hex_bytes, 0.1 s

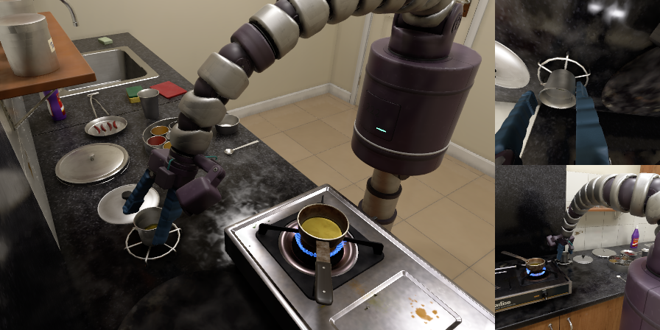R -193 581 535, -34 90 -27, 76 10 -64, 94. Camera 1485, 0 59 81, 100 0 0

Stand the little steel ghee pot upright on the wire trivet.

80080080080080080030A
